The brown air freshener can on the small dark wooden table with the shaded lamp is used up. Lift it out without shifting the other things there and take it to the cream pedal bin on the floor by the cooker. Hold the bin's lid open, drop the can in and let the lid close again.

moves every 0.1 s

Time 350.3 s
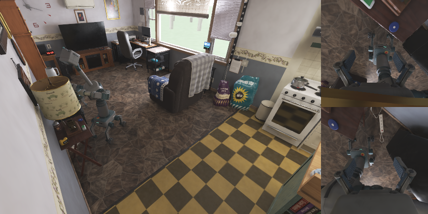C536 R180762668500600500405500532096e128732723 L260775628500600500406500533096e339734625

R501499501 L501499501
R501502495498499501500
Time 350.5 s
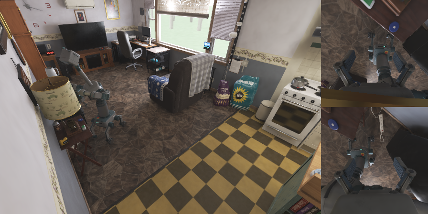C536 R180762667500600499405500532096e128732723 L260775628500600500406500533096e339734625

R502507485495498502500
R503513473492497503500
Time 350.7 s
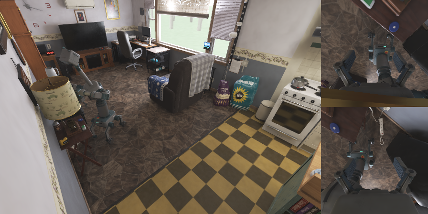C536 R181765663498600495405500530096e128733722 L260775628500600500406500533096e339734625

R503519463488497504500
R503522457485496504500e502505483
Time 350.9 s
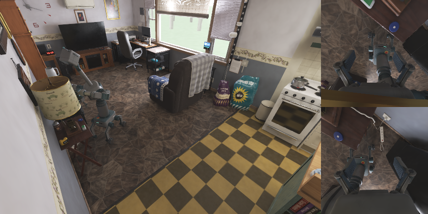C536 R181769654495599486404500528096e128734718 L260775628500600500406500533096e339734625

R504524453484495504497e503504482
R505525452483496505500
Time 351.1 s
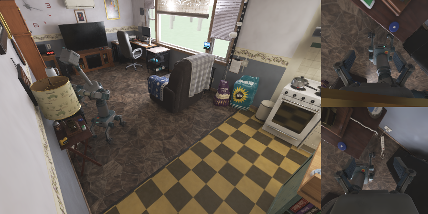C536 R182775644493597475403499525096e129734714 L260775628500600500406500533096e339734625

R505526452482496504495
R506525452482496504500
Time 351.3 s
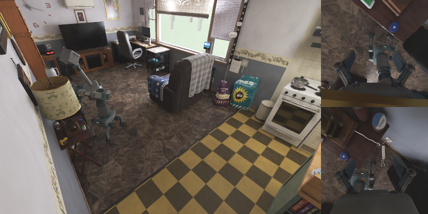C536 R183779636491594466403499523096e129736710 L260775628500600500406500533096e339734625

R506525453482496504500
R507525453481496504497e504513478
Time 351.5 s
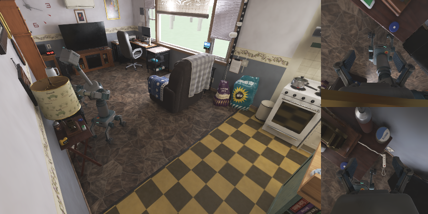C536 R184786623490587451402499519091e130739705 L260775628500600500406500533096e339734625

R507526453480497503500
R507525455481497503500
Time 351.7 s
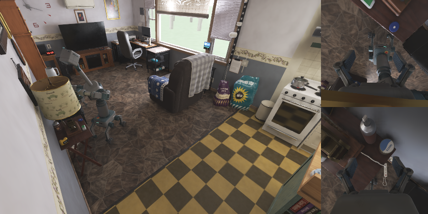C536 R185792613489579440402499517091e131742700 L260775628500600500406500533096e339734625

R507523458482497503500
R506519465485498502500
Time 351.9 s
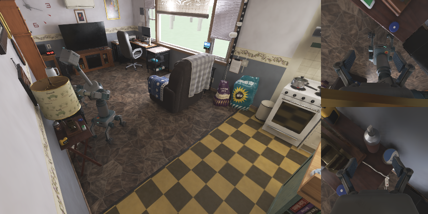C536 R187797604489571431401499515091e133746695 L260775628500600500406500533096e339734625

R504514473488499501497
R503508484492499501500
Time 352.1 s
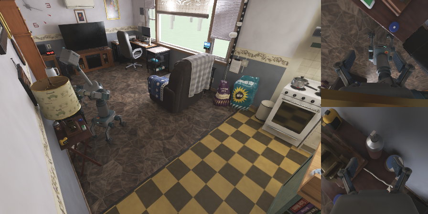C536 R188800600489567427401500515087e134750691 L260775628500600500406500533096e339734625

hold
R501499500
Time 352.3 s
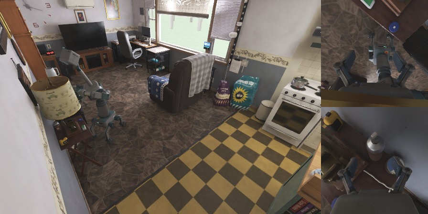C536 R188801598489565425401500515088e134751690 L260775628500600500406500533096e339734625

hold
hold
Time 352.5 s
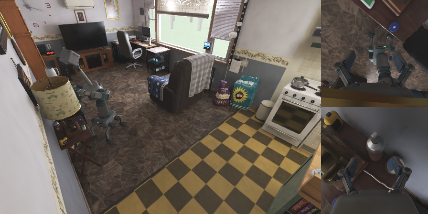C536 R188801598489565425401500515087e134751690 L260775628500600500406500533096e339734625

hold
hold
R500496501
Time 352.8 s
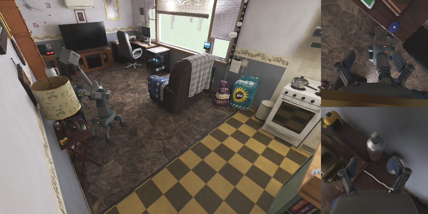C536 R188801598489565425401500515088e134751690 L260775628500600500406500533096e339734625

hold
hold
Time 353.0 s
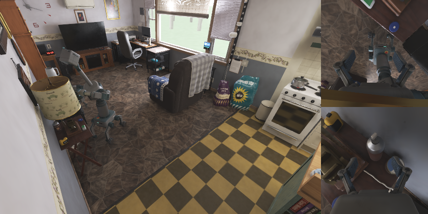C536 R188800598489565425401500515087e134751690 L260775628500600500406500533096e339734625

hold
R499506494
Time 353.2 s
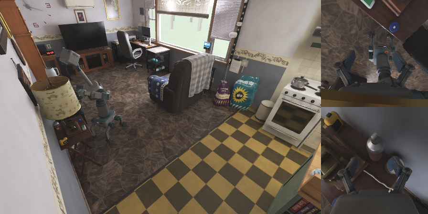C536 R188801598489565424401500515088e134751690 L260775628500600500406500533096e339734625

R497514486499500500500
R495520480
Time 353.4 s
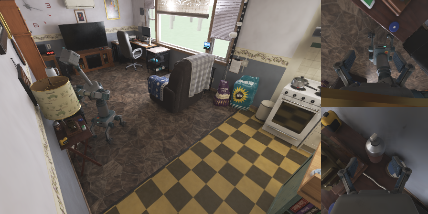C536 R187804595489564424401500515088e134753689 L260775628500600500406500533096e339734625

R494521477
R495518479e509511485
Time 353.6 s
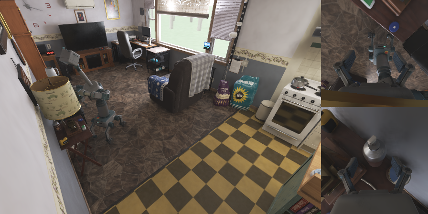C536 R186810588489564424401500515088e136756686 L260775628500600500406500533096e339734625

R497515482e509507487
R498513484
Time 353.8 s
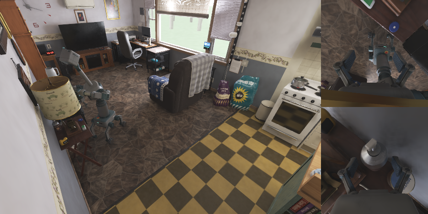C536 R185813584489564424401500515088e137757683 L260775628500600500406500533096e339734625

R498511486
R499507492
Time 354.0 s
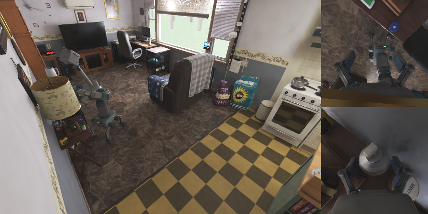C536 R185815582489564424401500515088e139759681 L260775628500600500406500533096e339733625

hold
hold
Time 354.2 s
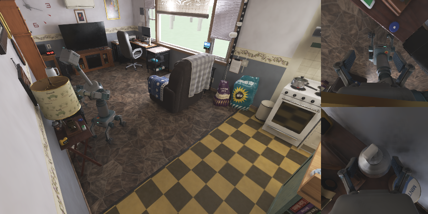C536 R185816581489564424401500514088e139759681 L260775628500600500406500533096e339733625

R500497501500500500464
hold
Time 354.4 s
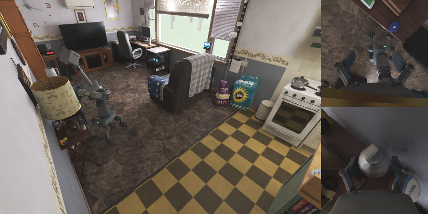C536 R184816581489564424401500514085e139759681 L260775628500600500406500533096e339733625

hold
hold
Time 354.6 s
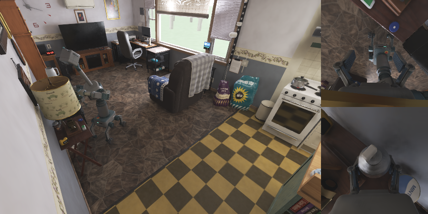C536 R184816581489564424401500514061e139759681 L260775628500600500406500533096e339733625

hold
hold
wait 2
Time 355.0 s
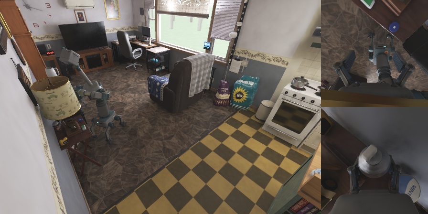C536 R184816581489564424401500514060e139759681 L260775628500600500406500533096e339733625

R500488503
R500477505
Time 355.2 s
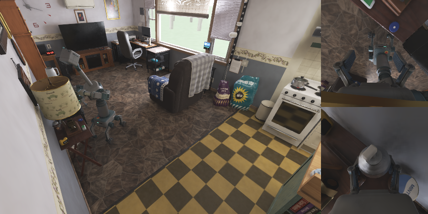C536 R184813582489564424401500515060e139759681 L260776628500600500406500533096e339734625

R501468509
R503466515
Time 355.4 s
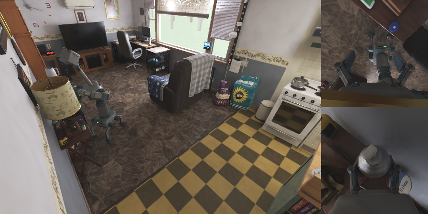C536 R185807584489564424401500514060e138755683 L260775628500600500406500533096e339733625

R505465525500501500500
R506467534500503500500
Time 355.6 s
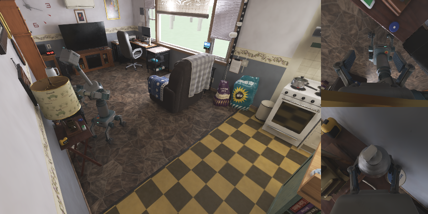C536 R186800590488564424401500515060e137752686 L260775628500600500406500533096e339733625

R510479543500507500500
R513493549500512500500e500490504
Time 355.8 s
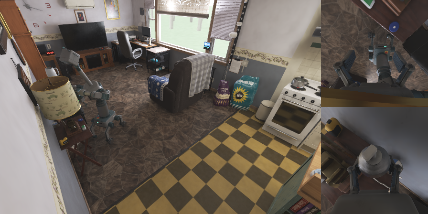C536 R188796599484564425402500521060e135749690 L260775628500600500406500533096e339733625

R514504551500516500500
R515508551500517500500
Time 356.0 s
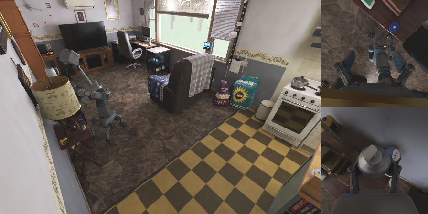C536 R191798610475564427406501533060e136747689 L260775628500600500406500533096e339733625

R514509548501516500500
R513508544501515500500
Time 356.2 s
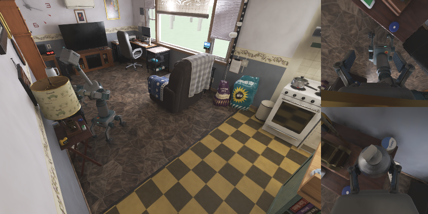C536 R193800620467564431410501543060e138747687 L260775628500600500406500533096e339733625

R511506536500512501500
R508504526500509501500e512500485
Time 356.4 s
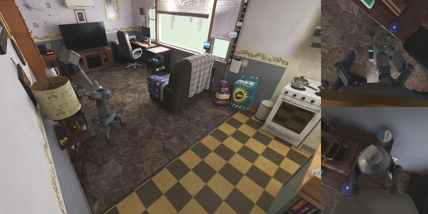C536 R195801627462564433413500550060e141747683 L260775628500600500406500533096e339733625

R504502514e507500492
R502500505e503500497
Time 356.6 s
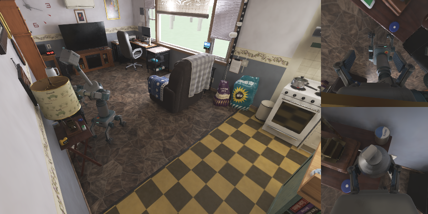C536 R196802629460564434415500552060e142746681 L260775628500600500406500533096e339734624

R501498502500501500500
hold
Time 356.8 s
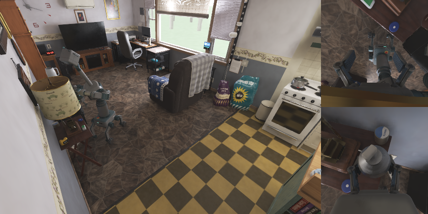C536 R196802629459564435415500553060e143746681 L260775628500600500406500533096e339733625

hold
hold
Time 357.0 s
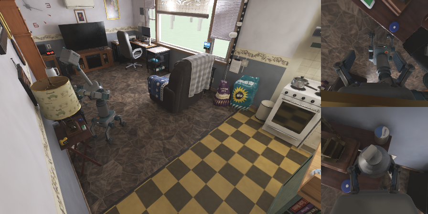C536 R196802629459564435415500553060e143746681 L260775628500600500406500533096e339734625

hold
B498502500
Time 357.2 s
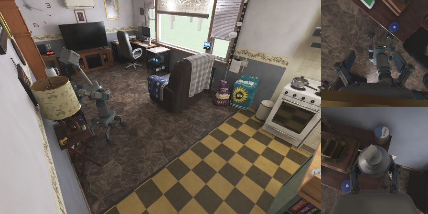C536 R196802629459564435415500553060e143746681 L260775628500600500406500533096e339734625

B491508501
B480517502
